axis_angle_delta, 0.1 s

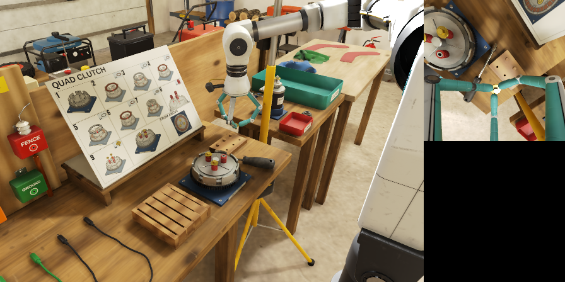R 474 -327 79, 0 -5 -100, 29 -96 5, 15, tips 0 -9 166, 14 8 168, -14 8 167. Base. Camera 59 414 591, 48 -69 -54, -82 -57 0

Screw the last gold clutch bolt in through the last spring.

position: -0.9 3.2 1.3; rotation: 0.03 0.04 1.00 31.0; gripper: 0.0; thumb: 0.0 0.6 -0.3; index: -1.2 -0.5 -0.7; middle: 1.0 -0.5 -0.5
base: 0.0 0.0 0.0
